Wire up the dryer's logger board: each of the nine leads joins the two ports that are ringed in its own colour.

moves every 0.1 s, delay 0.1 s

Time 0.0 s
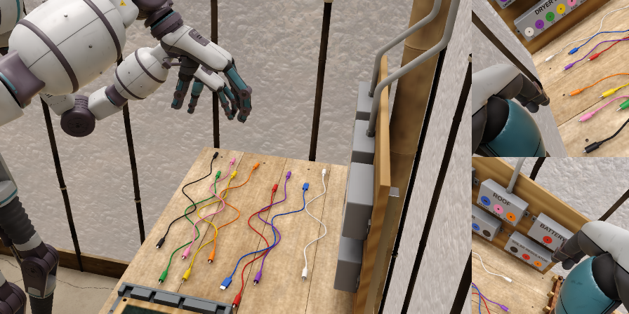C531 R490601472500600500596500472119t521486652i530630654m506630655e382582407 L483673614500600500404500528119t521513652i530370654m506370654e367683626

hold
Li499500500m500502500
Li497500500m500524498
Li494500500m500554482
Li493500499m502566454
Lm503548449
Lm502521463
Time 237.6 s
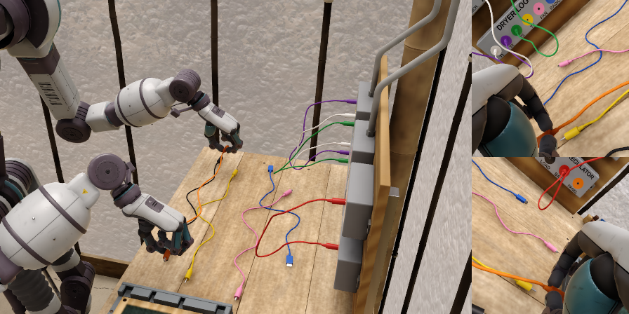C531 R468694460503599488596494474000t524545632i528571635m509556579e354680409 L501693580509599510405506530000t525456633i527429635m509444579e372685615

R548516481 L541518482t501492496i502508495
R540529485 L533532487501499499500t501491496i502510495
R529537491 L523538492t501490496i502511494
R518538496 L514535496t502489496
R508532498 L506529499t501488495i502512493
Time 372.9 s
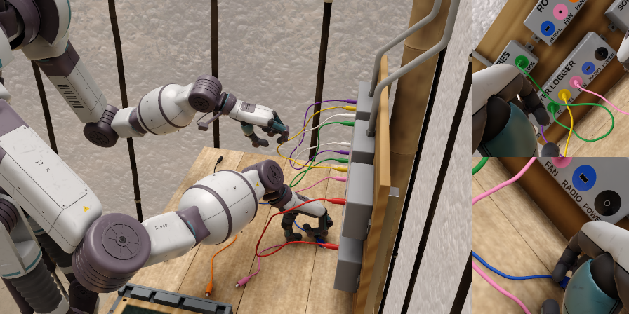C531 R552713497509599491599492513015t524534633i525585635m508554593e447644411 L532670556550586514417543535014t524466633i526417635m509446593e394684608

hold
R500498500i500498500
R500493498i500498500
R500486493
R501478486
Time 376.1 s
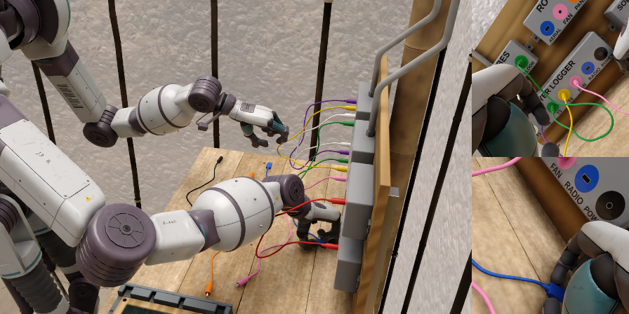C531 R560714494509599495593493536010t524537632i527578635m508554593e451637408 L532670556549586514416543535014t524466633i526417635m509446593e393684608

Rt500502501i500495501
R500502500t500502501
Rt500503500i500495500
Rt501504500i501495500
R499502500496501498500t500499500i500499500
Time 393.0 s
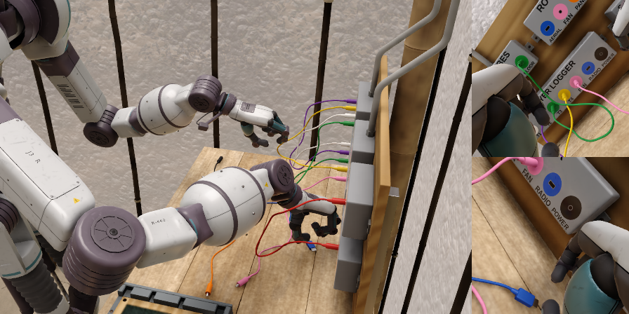C531 R555703487510599492596493525014t524534633i526582635m509554593e448631399 L532670556550586514417543535014t524466633i526417635m509446593e394683608

R498495500500499498500
R496491500500498496500e496496492
R494493500499497494500
R494499500499497493500
R496507500
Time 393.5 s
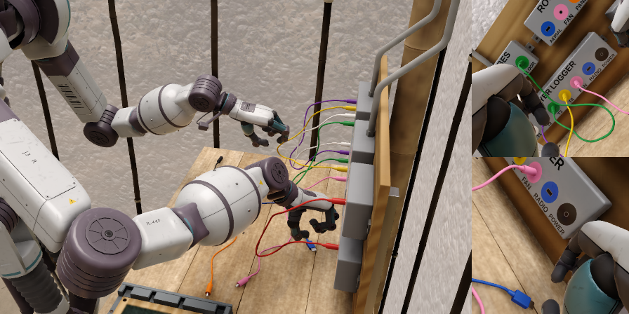C531 R554701487517598492595486529014t524534633i526582635m509554593e446631396 L532670556550586514417543535014t524466633i526417635m509446593e393683608

R499509499
R502505500
hold
R500501500
hold
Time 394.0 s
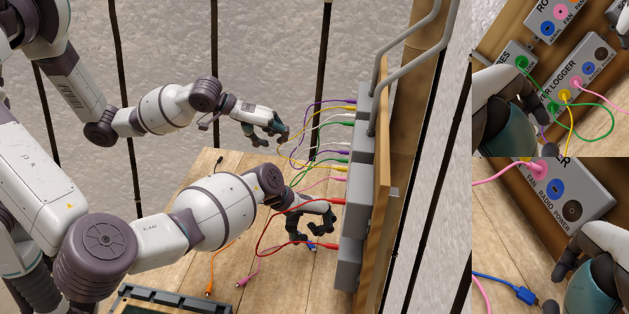C531 R554703486519598492594485529014t524534633i526582635m509554593e445633397 L532670556550586514417543535014t524466633i526417635m509446593e393683608

hold
R500506504
R500513509500500501500
R500520514501501502500
R501521514501501503500
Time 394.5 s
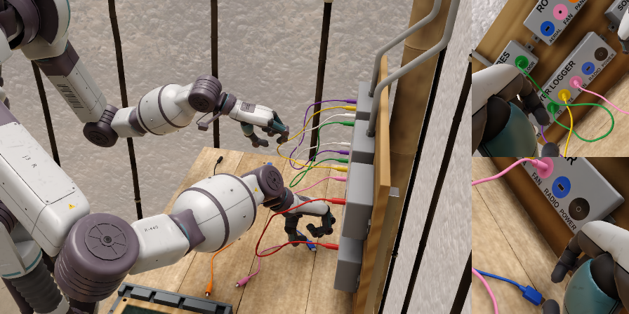C531 R554707489517598492595486529014t524534633i526582635m509554593e446635400 L532670556549586514416543535014t524466633i526417635m509446593e393683608

R501520510501501505500e507504513
R501517505502500506500
R501512500502500505500
R500509500
R500507500500500501500
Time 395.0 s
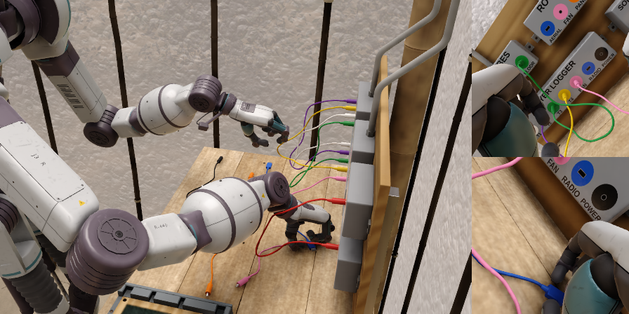C531 R554714492510599495596492528014t524534632i526582635m509554593e448636404 L532669556550586514417543535014t524466633i526417635m509446593e394683608

R500506500
Rt501500502
hold
hold
R500505499t501502501i500497500
Rt501504501i501495500
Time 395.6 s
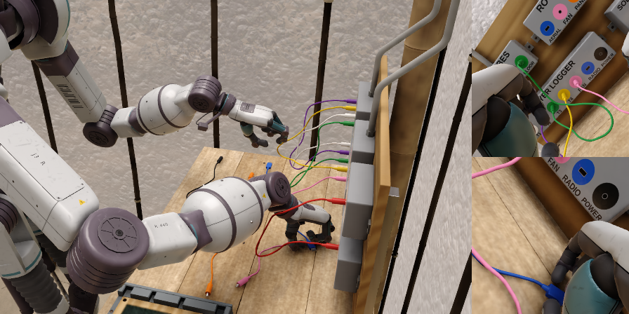C531 R554714492509599494596493528013t523535632i526582635m509554593e449636404 L532670556549586514416543535014t524466633i526417635m509446593e393683608

R500504500
Ri501495500
Ri500496500
Ri500496501
Rt500502501i500496501
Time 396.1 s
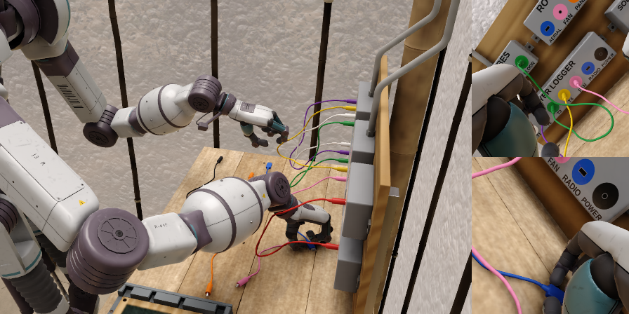C531 R553714492509599494596493528006t524538632i527575635m509554593e449636404 L532670556550586514417543535014t524466633i526417635m509446593e393683608

R500503500499500499500t500503501i500495501
R499502500493500498500t500499500i500498500
R499501500486501496500t501505498i501495497m500500499
R499501501482502495500t502512494i502489493m500500496
R499500501482502494500t502518492i503485491
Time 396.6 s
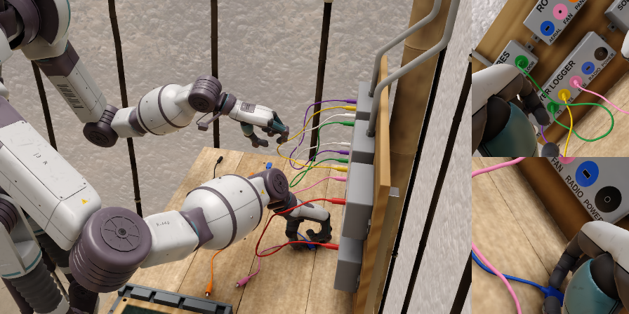C531 R554714492512598483596493528004t524539633i527572635m509554592e451637408 L532670556549586514416543535014t524466633i526417635m509446593e393684608

R500500501482501494500m500500496e511499518
R500500501481501494500t502518493i503484492m500500496
R500500501481501494500m500500496
R499501501482502495500t503517492m500500496
R499502501482502495500
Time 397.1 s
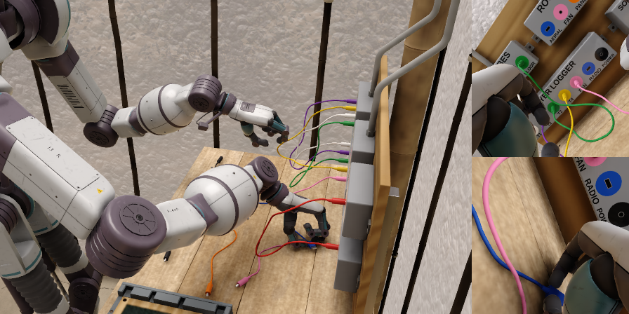C531 R554713491521586454596492528002t523540633i527572636m509554585e455637417 L532670556550586514417543535014t524466633i526417635m509446593e394683608

R499501501483502495500i503483490m500500496
R499498500487501494500
R499494501494500494500e503498504
R496490501502499495500i493486491m500501498e499496490
R495482500508498497500
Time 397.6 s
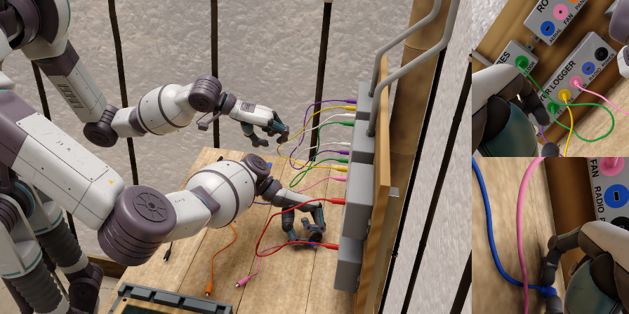C531 R554711491527574438595488528000t521541633i538569634m509554581e458637421 L532670556549586514416542535014t524466633i526417635m509446593e393684608

R495478499512498499500t507517491m500501498
R495482499513498502500
R497491500509499503500
Rt508517491i492485491
R500501501
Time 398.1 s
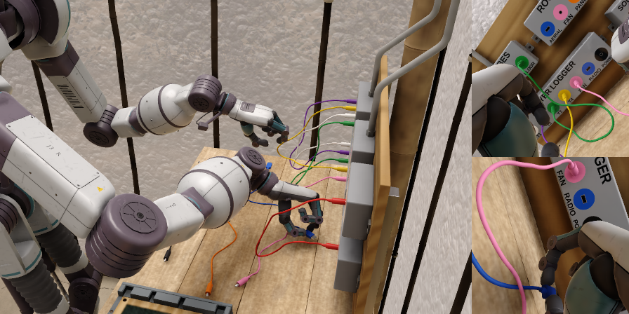C531 R552703491529583453595483528000t521541633i538569635m509555579e455635413 L532669556550586514417543535014t524466633i526417635m509446593e394683608

hold
Ri500484490
hold
hold
Ri497483488
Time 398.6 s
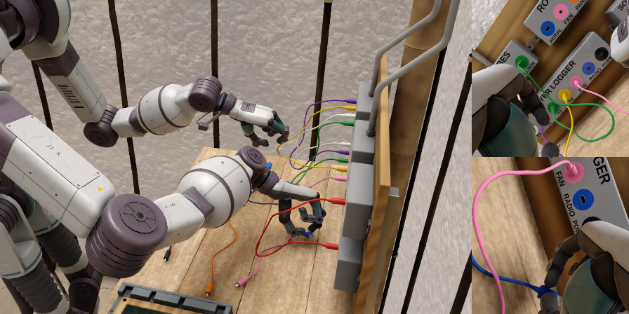C531 R552703491528583452595484528002t526541633i535571636m509555578e455635413 L532670556550586514417543535014t524466633i526417635m509446593e394683608

hold
hold
Rt504518490i503485490
Ri503486491
hold
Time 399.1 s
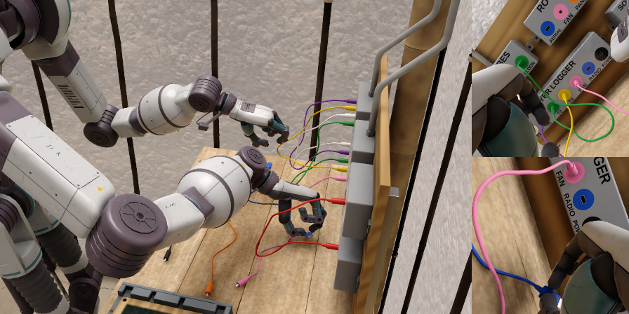C531 R552703491528583452595484528002t528540634i531571636m509555578e455635413 L532670556550586514417543535014t524466633i526417635m509446593e394683608

Ri499484490
Ri502485491
hold
hold
hold
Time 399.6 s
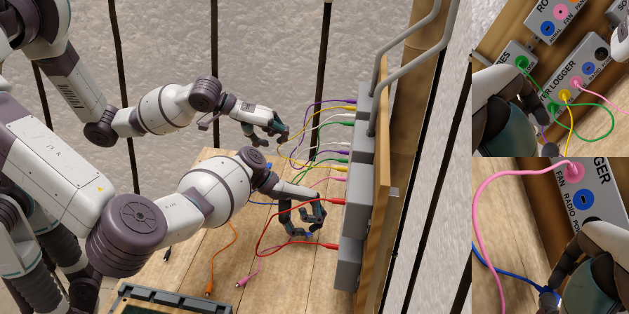C531 R552703491528583452595484528003t530540634i528571636m509555578e455635413 L532670556550586514417543535014t524466633i526417635m509446593e394683608

Rt499518490
R500501500503500501500
R500502500506501502500
R501504498510502505500
R501505498514502507500
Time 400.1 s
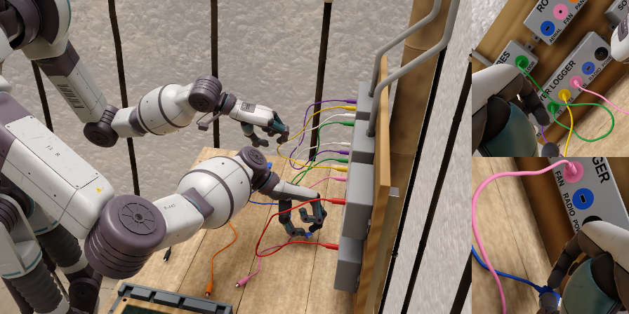C531 R552704492526586457595484526003t529540634i528571636m509555578e454635411 L532670556550586514417543535014t524466633i526417635m509446593e394683608

R501506497516503507500e493499488
R500508498517503507500
R500509497517503508500
R500512497516502508500
R501513498512502505500
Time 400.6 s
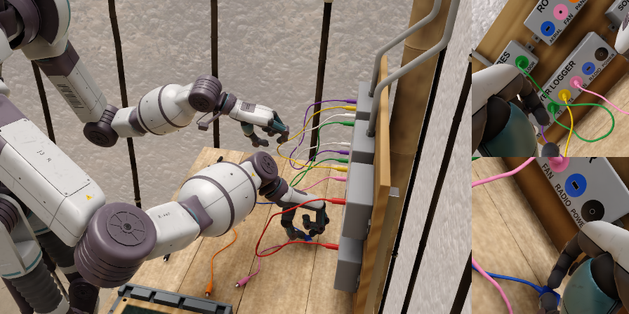C531 R551708491513597481598491518003t529540634i528571636m509555578e450636406 L532670556549586514416543535014t524466633i526417635m509446593e393683608

R501514499507501503500
R500511500
R500506500
R500504500
Rt499517491i502484490
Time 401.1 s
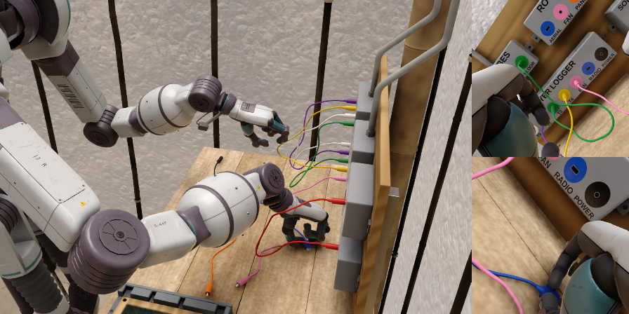C531 R552713492509599490598493516003t528541633i528572636m509555578e448638406 L532670556550586514417543535014t524466633i526417635m509446593e393683608

hold
hold
hold
Rt501514493i503486492
Rt501506497i501494497
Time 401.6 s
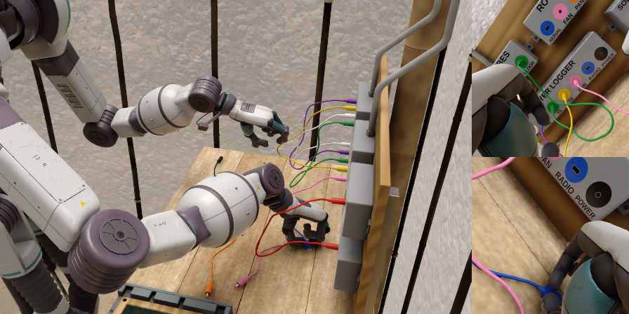C531 R552713492509599490598493516003t526541633i527572636m509555578e448638406 L532670556549586514416543535014t524466633i526417635m509446593e393683608

Rt501500500i499500500
Rt500499500i499501500
Rt500499500i500501500
Rt500498500i500502500
Rt500497500i500503500
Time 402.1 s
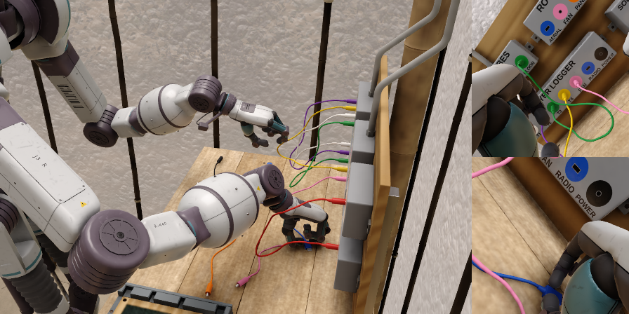C531 R552713492509599490598493516004t526540633i527573636m509555578e448638406 L532670556549586514416543535014t524466633i526417635m509446593e393683608

Rt500493500i499508500m500499503
Rt499493500i499509499m500500507
Rt498496500i499506499m500498509
Rt498500501m500499509
Rm500500507
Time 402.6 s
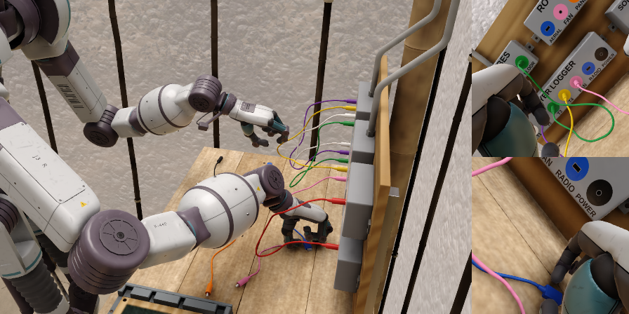C531 R552713491509599489598493516015t525533633i526583635m509554586e448638406 L532670556550586514417543535014t524466633i526417635m509446593e393683608

hold
Rm499501503
hold
R500497499
R500493498
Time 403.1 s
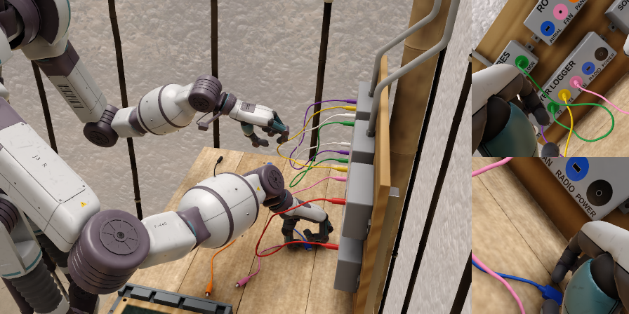C531 R552713491509599489598493516015t524534634i526583635m508554593e448638406 L532670556550586514416543535014t524466633i526417635m509446593e393683608

R501485493
R502478487e501486487
R502477485e501485485
R502482488
R500492492
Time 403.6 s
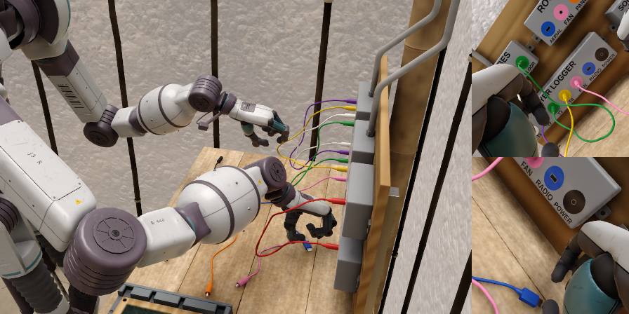C531 R552704486509599489598493516015t524534634i526583635m508554593e448633400 L532670556549586514416543535014t524466633i526417635m509446593e393683608

hold
hold
hold
hold
R499506505500499500500
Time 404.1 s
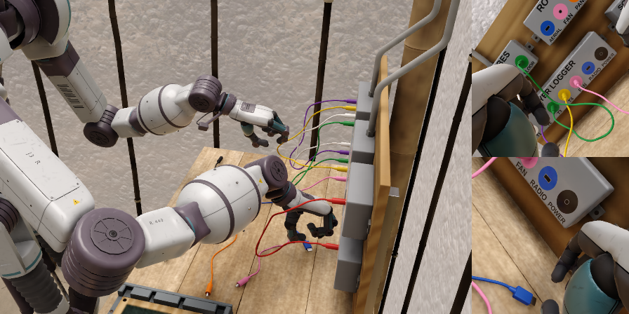C531 R552703485509599489598493516015t524534634i526583635m508554593e448632399 L532670556549586514416543535014t524466633i526417635m509446593e394683608

R498512510500498500500
R497520515500497500500
R498521516500496500500
R498521512
R498518506
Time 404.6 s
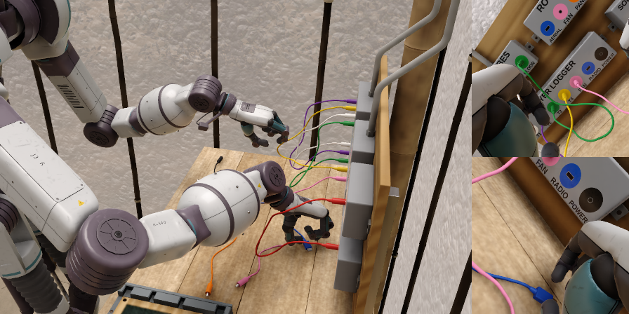C531 R552711491509599490598493521015t524534634i526583635m508554593e448637404 L532670556549586514416543535014t524466633i526417635m509446593e394683608

R499513502e499503503
R500509500
hold
R500506500
hold
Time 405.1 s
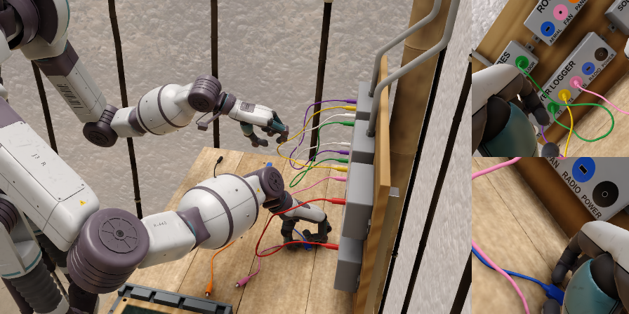C531 R551714492509599490598493521014t523534632i526583635m508554593e448637405 L532670556550586514417543535014t524466633i526417635m509446593e393683608

hold
Rt501501501i500499500
Rt501504501i501496500
hold
Ri500496501
Ri500496501
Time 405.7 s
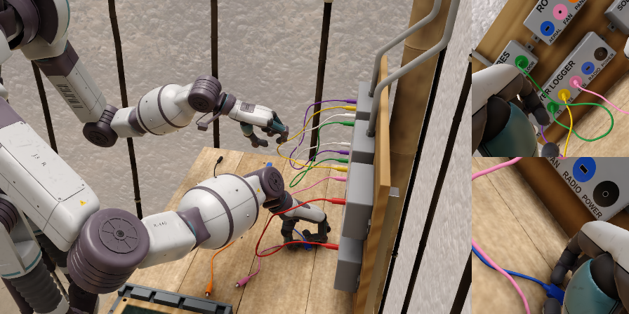C531 R551714492509599490598494521010t523536632i526579635m508554593e448637405 L532670556550586514417543535014t524466633i526417635m509446593e393683608

Ri500496501
Rt501502501i501495501
R500505499500500500500t501503500i501495500
Ri500495500
Rt500503500i500495500
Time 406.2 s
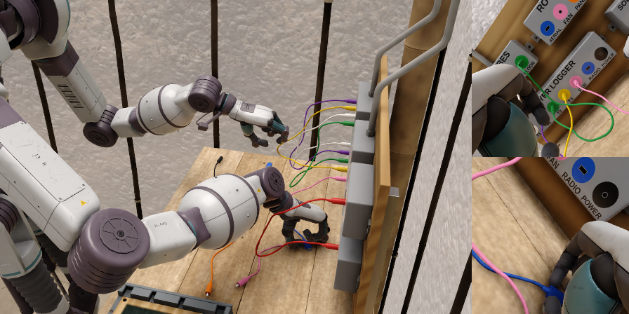C531 R552714492509599490598493521005t524539633i527574635m508554593e448637405 L532670556549586514416543535014t524466633i526417635m509446593e393683608

Rt500502499i500498499m500500499
Rt501508497i501492496m501500496
Rt502514494i503487493
Rt503516493i503485492m500500496
Rt503517493i503484492m500500496
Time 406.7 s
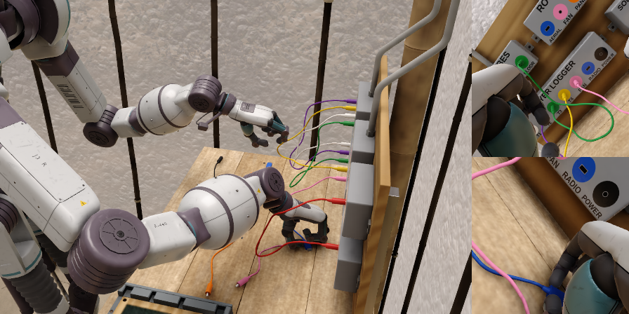C531 R551714492509599490598493521003t524540632i528573634m509555589e448638405 L532670556550586514417543535014t524466633i526417635m509446593e393683608

Rm500500496
Rm500500496
Rm500500496
hold
Rm500500496
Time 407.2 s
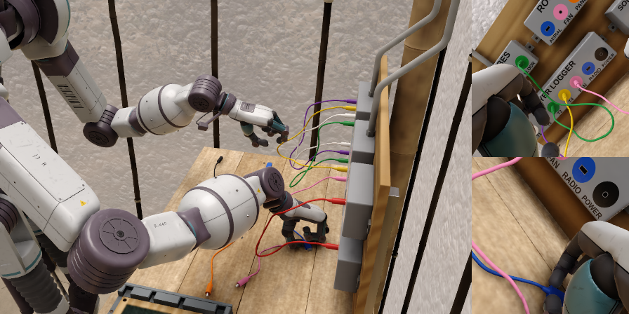C531 R551714492509599490598493521003t523540632i527572634m509555583e448637405 L532670556550586514417543535014t524466633i526417635m509446593e393683608

R499504499500500500500
hold
Rm500501498
hold
R500503499
R500497499
R500491499
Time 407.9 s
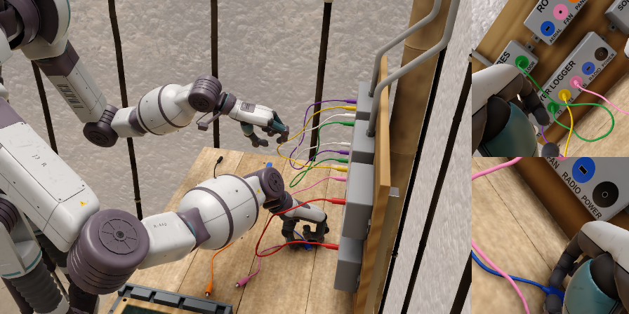C531 R551714492509599490597493521003t524540632i527573635m509556578e448637405 L532670556550586514417543535014t524466633i526417635m509446593e393683608

R500483499
R500478499
R499480500
R499483501
R500491500
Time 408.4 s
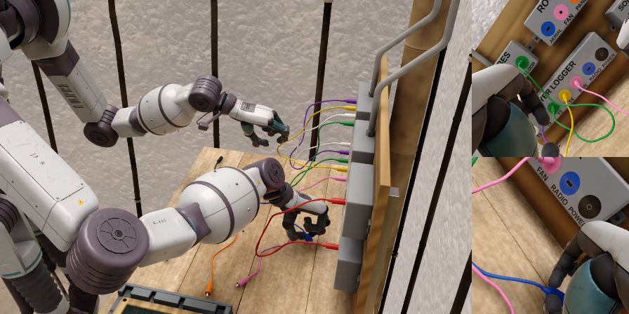C531 R551706492510599490597493521003t524541633i527572635m509556578e449634403 L532669556550586514417543535014t524466633i526417635m509446593e394683608

hold
R500501500
hold
hold
R500493501500499500500e503493497
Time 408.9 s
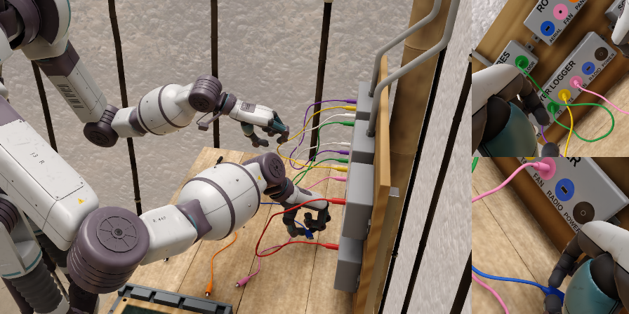C531 R551704492509599490598493521003t524541633i527572635m509556578e449634403 L532670556550586514417543535014t524466633i526417635m509446593e394683608

R500485502500497500500
R503475507499491500500
R505474513498484501500
R507475518498480501500
R507481519498479501500
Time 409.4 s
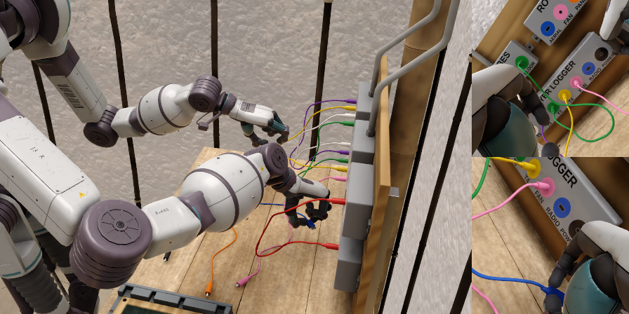C531 R553694496511599490593493536003t524541633i527572635m509556578e453626401 L532669556550586514417543535014t524466633i526417635m509446593e394683608

R507486519499479501500
R508486518499479500500
R508486518499479500500e514479507
R508487518499479499500
R508487519499479499500
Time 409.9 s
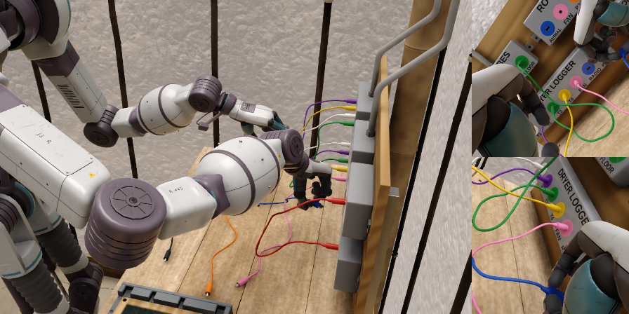C531 R557687505514599491574495567003t524541633i527572635m509556578e460617405 L532670556550586514417543535014t524466633i526417635m509446593e394683608

R508489519499479499500
R509489518499479498500
R510489518500479497500
R509493516500479496500
R508499512500480497500
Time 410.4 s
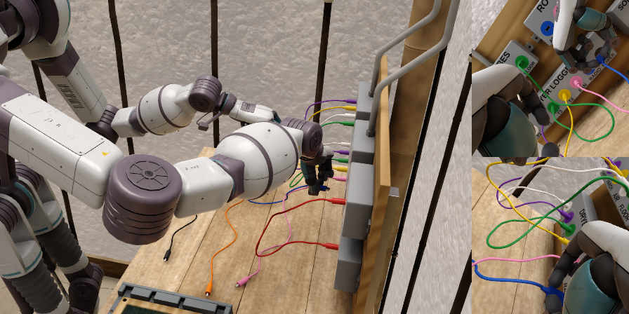C531 R562681515521598496545494589003t524541633i527572635m509556578e466612411 L532670556550586514416543535014t524466633i526417635m509446593e393683608

R505515501500484497500
R504528492500488498500
R508524497e501511510
R514507508
R514495513
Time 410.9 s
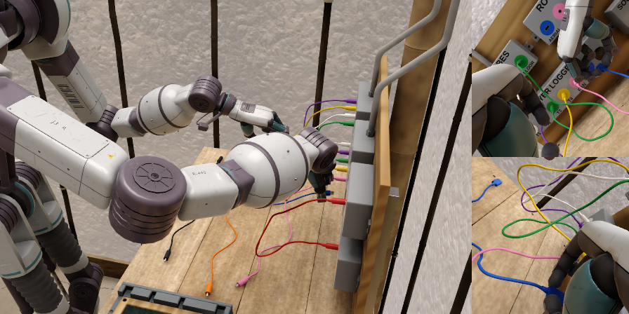C531 R565688516525597501525493597003t524541633i527572635m509556578e467616417 L532670555549586514416542535014t524466633i526417635m509446593e394684608

R508497510
R503499504
hold
hold
hold
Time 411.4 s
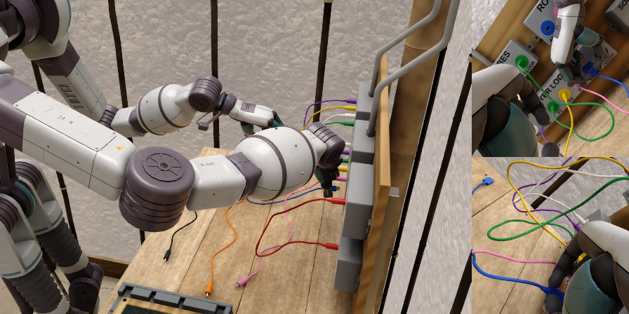C531 R569687519525597500525493597003t524541633i527572635m509556578e468615420 L532670556550586514417543535014t524466633i526417635m509446593e394683608

hold
hold
R500500501
R501500501
hold
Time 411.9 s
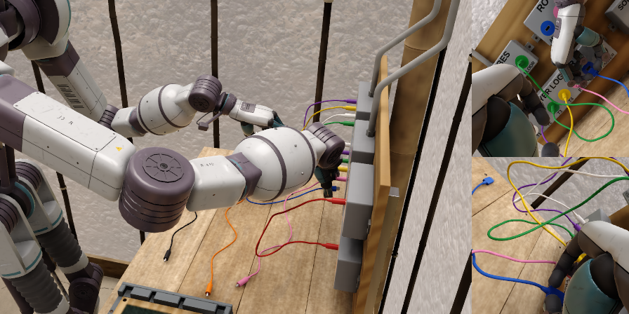C531 R569687519525597500525493597003t524541633i527572635m509556578e469616421 L532670556550586514417543535014t524466633i526417635m509446593e394683608

hold
hold
R500500499
R501499499501500499500
R502499498
R502499498502501499500
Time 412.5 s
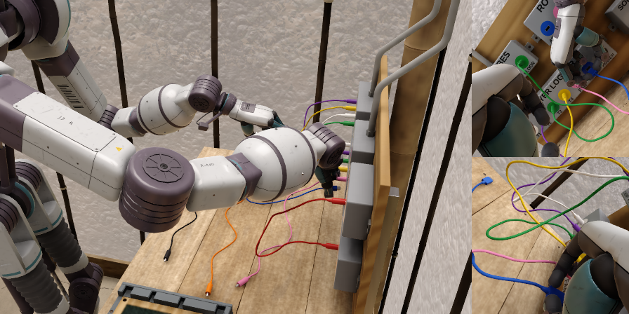C531 R569686519526597501525492596003t524541633i527572635m509556578e468616420 L532670556550586514417543535014t524466633i526417635m509446593e393683608

R502499498
R502500499
hold
hold
hold
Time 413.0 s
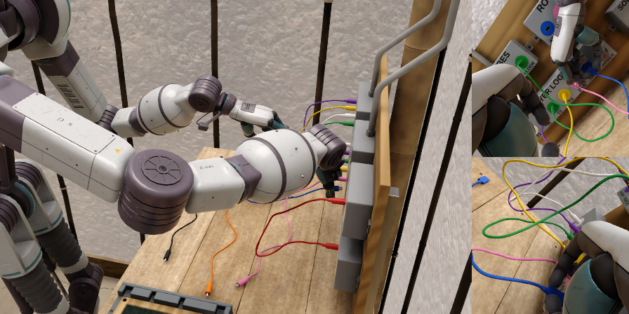C531 R570686518526597502526491596003t524541633i527572635m509556578e468616420 L532670556550586514416543535014t524466633i526417635m509446593e393683608

R501500500500500501500
R502500500
R503500500
R503500499
R503500499
R503500499
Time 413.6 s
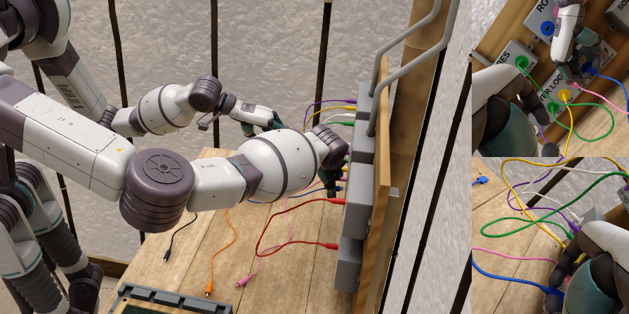C531 R571686518525597502526491596003t524541633i527572635m509556578e468616421 L532670556549586514416543535014t524466633i526417635m509446593e393683608

hold
hold
R501500499500501500500
R502500499
hold
